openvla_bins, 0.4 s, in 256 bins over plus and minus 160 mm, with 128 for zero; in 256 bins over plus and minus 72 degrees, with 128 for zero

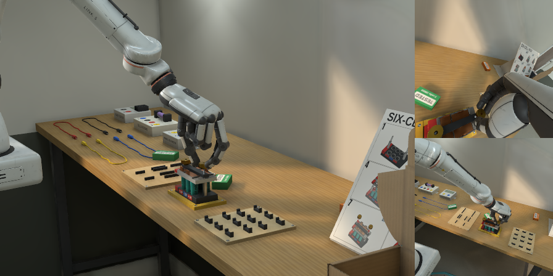R -11 52 1681, 4 97 23, 94 4 -33, 17, tips 22 49 176, 33 87 178, 8 86 178, -15 61 79, -31 60 72. Camera 567, -3 -97 -24

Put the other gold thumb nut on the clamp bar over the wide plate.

129 130 129 128 128 128 4 128 128 128 128 128 128 128 128 128 128 128 128 128 128 128
